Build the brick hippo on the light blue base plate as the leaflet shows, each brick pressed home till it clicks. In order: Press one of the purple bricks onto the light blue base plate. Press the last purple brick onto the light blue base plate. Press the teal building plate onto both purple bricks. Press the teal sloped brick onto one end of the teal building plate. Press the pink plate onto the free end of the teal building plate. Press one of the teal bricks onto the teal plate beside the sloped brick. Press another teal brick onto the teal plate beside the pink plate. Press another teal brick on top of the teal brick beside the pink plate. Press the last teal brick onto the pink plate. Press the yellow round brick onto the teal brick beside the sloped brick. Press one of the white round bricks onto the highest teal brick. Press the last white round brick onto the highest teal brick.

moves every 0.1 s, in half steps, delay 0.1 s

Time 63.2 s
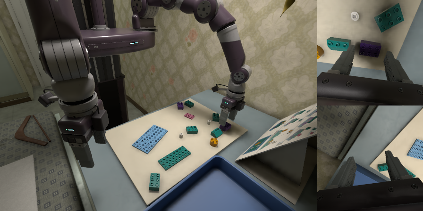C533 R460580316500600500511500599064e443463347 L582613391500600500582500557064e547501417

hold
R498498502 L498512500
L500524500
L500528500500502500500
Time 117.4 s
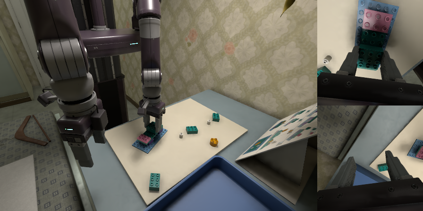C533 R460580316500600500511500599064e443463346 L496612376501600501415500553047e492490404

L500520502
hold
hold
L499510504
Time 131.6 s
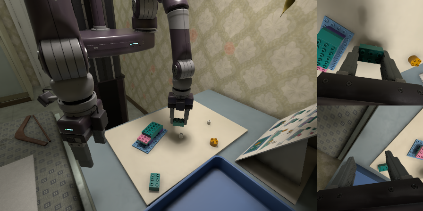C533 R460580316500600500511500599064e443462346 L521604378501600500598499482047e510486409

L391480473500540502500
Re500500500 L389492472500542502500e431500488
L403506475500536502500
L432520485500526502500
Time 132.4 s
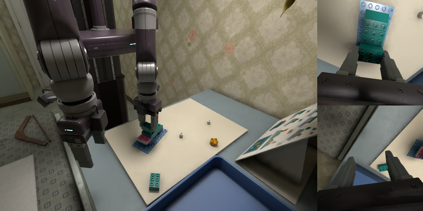C533 R460580315500600500511500599064e443463346 L492605370500600500585500447047e489486404

hold
hold
L500504502
L500510500502500500500
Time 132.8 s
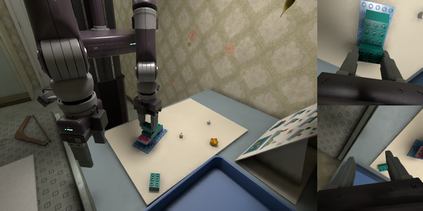C533 R460580316500600500511500599064e443462346 L492605370500600500585500447047e489486404

L500512498
L500510498
L500510502
L499512504
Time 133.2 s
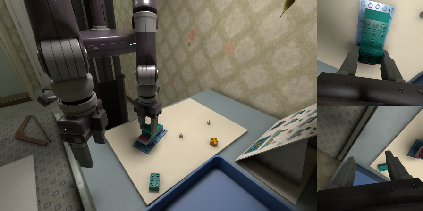C533 R460580316500600500511500599064e443462346 L492607369500600501585500447047e489488403

L499518504
L499522504
hold
hold
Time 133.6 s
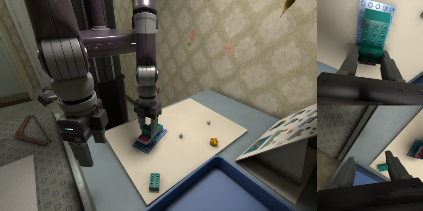C533 R460580316500600500511500599064e443463346 L492608369500600500585500447047e489489402

L499508504
L499502504
L499500504
hold
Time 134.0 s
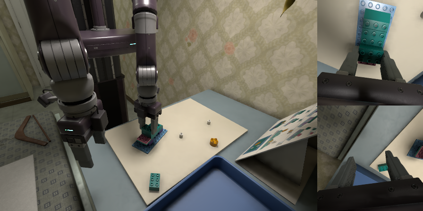C533 R460581315500600500511500599064e443463346 L492608369500600500585500447047e489489402

hold
hold
R525506507 L499500504500500500513
R553518510
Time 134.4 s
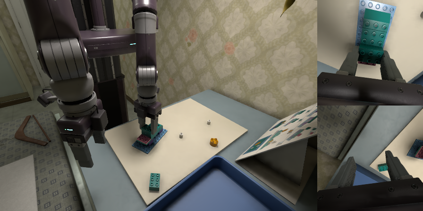C533 R460580316500600500511500599064e443462346 L492608369500600500585500447047e489489403

R579536513 L502494502
R591550514500498500500 L504484501
R595562517 L510466502500498500500
R591568516 L524454503500494500500
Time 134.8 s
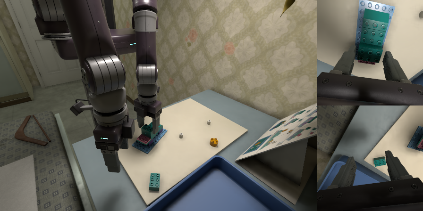C533 R477589317499600500510500600064e453471348 L492606369500600500585500447060e489488403

R584576517 L560460495500486500500
R575580515 L597480493500478500500
R553574510 L618498493500474500500
R529558506 L622506493500474500500
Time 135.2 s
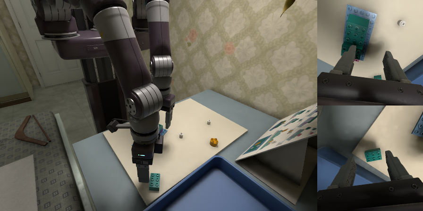C533 R493605320499600501510499600064e463491351 L506600368499600500590501457060e496482404

R509534504 L619512495500474498500
L617516495500474498500
L618520493500474498500
L618524493498474498500
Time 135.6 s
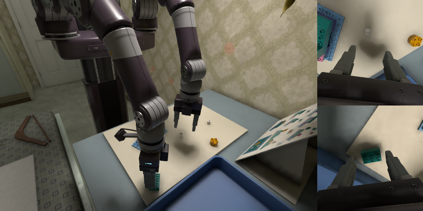C533 R496611320500600500510500600064e465500352 L531603366499600500597501475060e511488405

L618528493498474498500
L611532493498476498500
L587534495498482498500
L560530497499486496500
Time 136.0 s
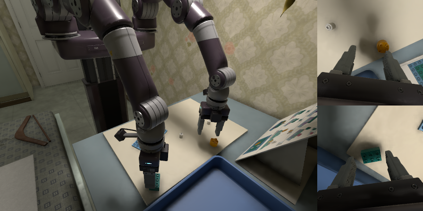C533 R496611320500600500510500600064e465499352 L554609364498600500600502492060e525501405

R498498502 L531518500
hold
L500500500
hold
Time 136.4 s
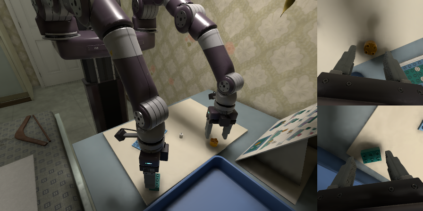C533 R496611320500600500510500600064e465499352 L560612364500600500600500496060e528508406

L498498502500500500500
L498498502
R500498502
R508506502500496500500
R514514503500494498500
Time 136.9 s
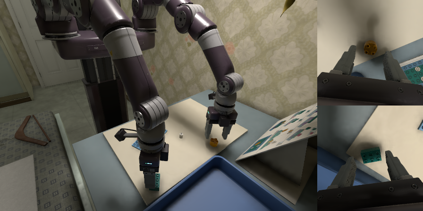C533 R496611320500600500510500600064e465499352 L560613364500600500600500496060e528508406

R509520504
R504520501498498500500
R500524500
R498528502
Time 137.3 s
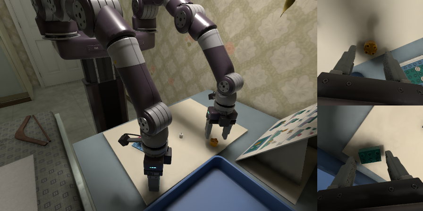C533 R498616321500600500507500600064e465505353 L560613364500600500600500496060e528508406

R498522502
R498512500
R498504502
hold
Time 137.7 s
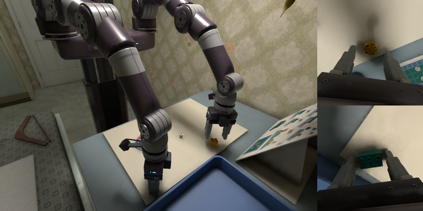C533 R498620320500600500507500600064e465510353 L560613364500600500600500496060e528508406

hold
R500498502500500500460
R500498502500500500460
R498498502500500500460
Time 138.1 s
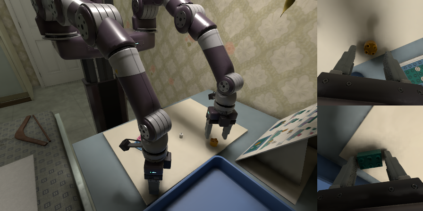C533 R498620321500600500507500600047e465511353 L560613364500600500600500496060e528508406

R498498502500500500490
R496484507500496500490
R492460519500486500490
R488442542500468498500
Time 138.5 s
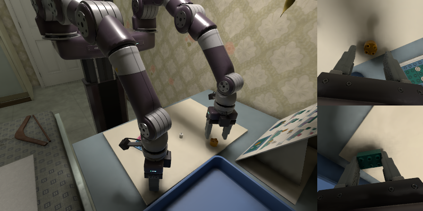C533 R498619321500600500504500600046e465509353 L560613364500600500600500496060e528508406

R479436573500448500500
R473438597500432500500
R471444608502422502500
R470452612502420502500
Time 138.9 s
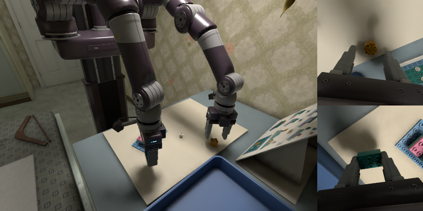C533 R494606337501600499466501594046e468489357 L560613364500600500600500496060e528508406

R469460614502418502500
R470474602502426500500
R476492579502442500500
R484502550502464500500
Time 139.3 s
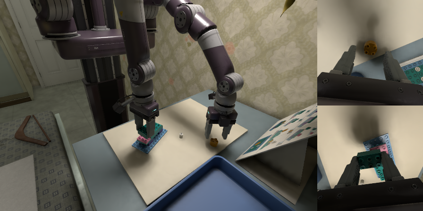C533 R488599358501600500422501563046e471475368 L560613364500600500600500496060e528509406

R493502523502484502500
hold
hold
hold
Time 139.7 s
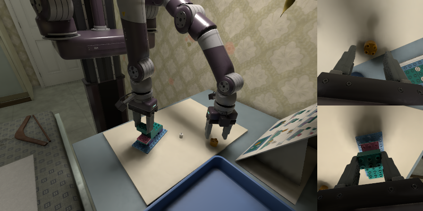C533 R487600362500600501416500554046e473474371 L560613364500600500600500496060e528509406

R494508499500498498500 L498498502500500500489
R493518496
R494522497
R498520500
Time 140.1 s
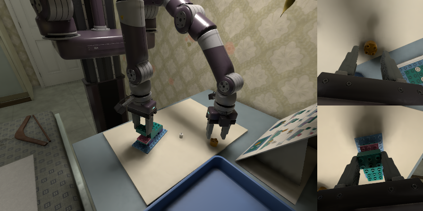C533 R486602362500600501415500553046e472476370 L560613364500600500600500496049e528509406

R500528502
R499534504
R500528502
R500518502
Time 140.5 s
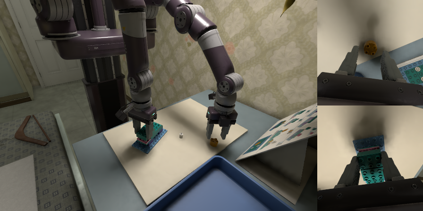C533 R486608362500600501415500553046e474482369 L560613364500600500600500496049e528509406

R498512502
R498516502 L498500502
R498520502 L500514500500504500500
R498524502 L502530498500508500500
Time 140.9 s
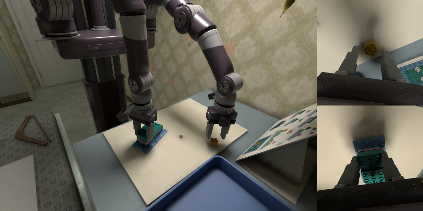C533 R486610362500600501415500553046e474484369 L560613364500600500600500496049e528509406

L502536500
L502530500
R498508500 L500520500
R498502502 L498512500
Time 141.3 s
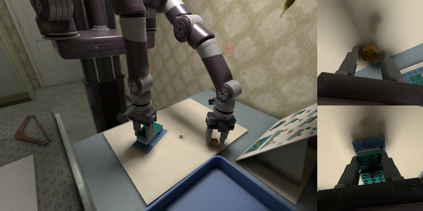C533 R486610362501600501415500553046e474485369 L560620364499600500600501493049e529516406

R498500502
hold
L498496502
L498498502500502500500
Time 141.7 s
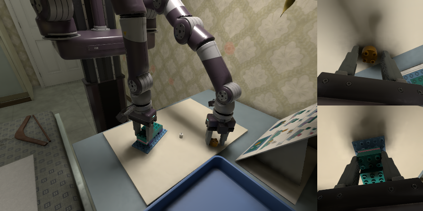C533 R486610362501600501415500553046e474484369 L560621364500600500600500493049e528518406

L498498502
hold
R498500500500500500514 L498498502500500498460
L498498502500500498460
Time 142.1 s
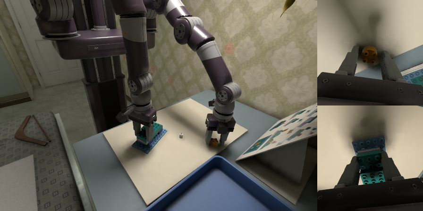C533 R486610362501600501415500553046e474484369 L560621364500600500600500492046e528518406

L498498502500500500469
hold
R500496502 L496494501
R500492502 L485476505500502500500
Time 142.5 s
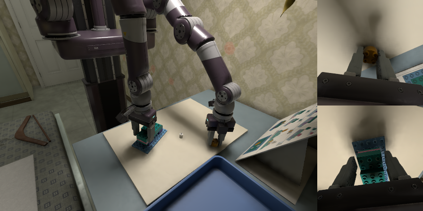C533 R486611362500600501415500553060e474485369 L560621364500600500600500492030e528518406

R498484502 L468456508500506500500
R498464502 L436446512500512500500
R495448495 L407448518500518500500
R488442467e488472498 L391454524500522500500e444426503
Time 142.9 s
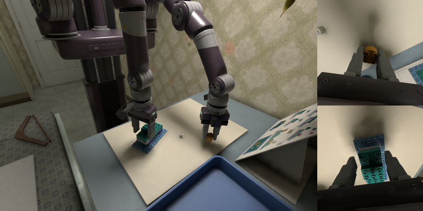C533 R486605362501600500415500553060e474481369 L551613366501600499599499486030e526506406

R478450435 L387460525502524502500
R473464411 L388466523502524502500
R471480400 L388470523502524502500
R471488399 L387472525502524502500
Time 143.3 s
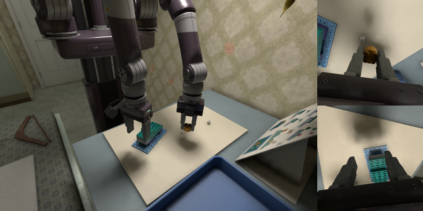C533 R482597348501600501415500553060e466473363 L529605370501600499595499470030e513491406

R472492403498500502500 L385472524502524502500
R477496422 L385476526502524502500
R483496442 L387482525502524502500
R490498469 L408496523502520502500
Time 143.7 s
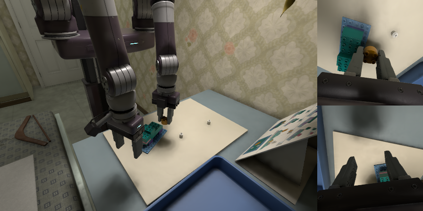C533 R477596330500600501415500553060e458475353 L506600375500600499589499454030e500481408

L436506516500514502500
R500500500 L466506510
L487502504500502502500
hold
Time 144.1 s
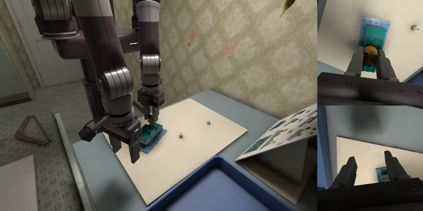C533 R477596327500600500415500553060e457476351 L494601377500600499585500447030e491480408

L500498502
hold
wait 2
R502498502
hold
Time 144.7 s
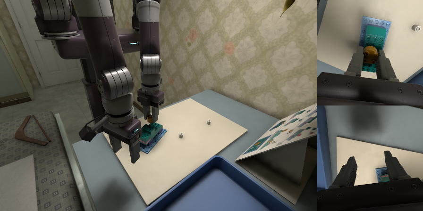C533 R477596327500600500415500553060e457476351 L494601377499600500585500447030e491480408

hold
hold
L500508502500502500500
L500518502
L500520502
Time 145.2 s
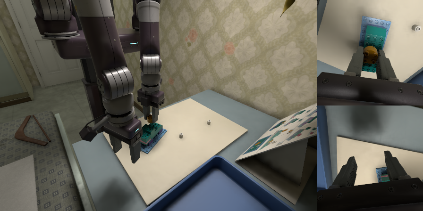C533 R477596327500600500415500553060e457476351 L494601377499600500584500446030e491480408

L500516502500500500500
L498516502
L498514500
L500512500
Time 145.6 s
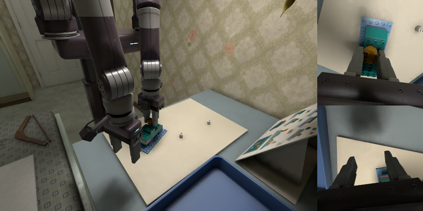C533 R477596327500600500415500553060e457476351 L494605377499600500584501446030e491484406

L500512502
L500514502
L500516502
L500514502
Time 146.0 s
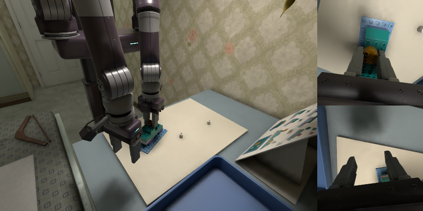C533 R477596327500600500415500553060e457476351 L494608377499600500584501446030e491487406

hold
L500506502
L500502502
hold
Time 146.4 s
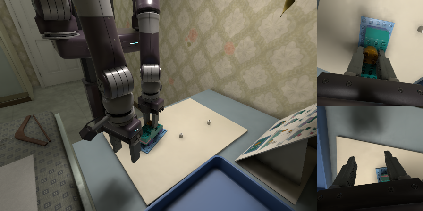C533 R477596327500600500415500553060e457476351 L494608377499600500584501446030e491487405

L499500504
hold
hold
L499500504500500500514
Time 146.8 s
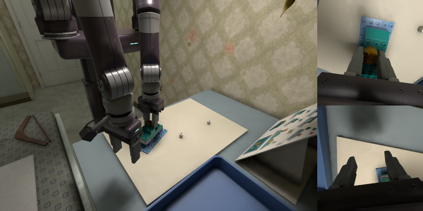C533 R477596327500600500415500553060e457476351 L494608377499600500584500446030e491487406

hold
L500500502
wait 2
L500492502
L502484502
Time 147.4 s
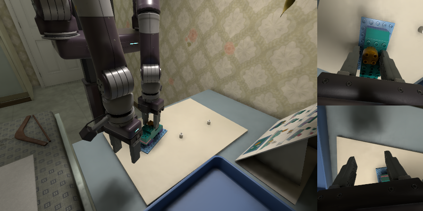C533 R477596327500600500415500553060e457476351 L494608377499600500584501446044e491487405

L511466506
L527452509
L563462521
L600482532e564486525
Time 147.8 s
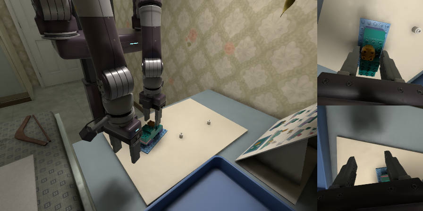C533 R477596327500600500415500553060e457476351 L497602378499600500584500446044e493481408

L621498538e577500525
Re500502498 L625504539e576510527
L625508539
L623512540501500496500
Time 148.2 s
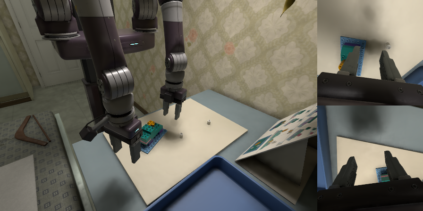C533 R477596327500600500415500553060e457476351 L519601384498600500584501446044e507480413

L621516538
L621520538
L621526538
L615532537
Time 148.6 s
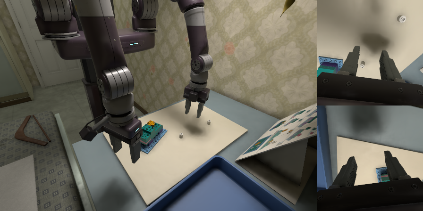C533 R477596327500600500415500553060e457476351 L544604392498600500584501446044e523485418

L588536530
L557534519
L529520510
L509506504
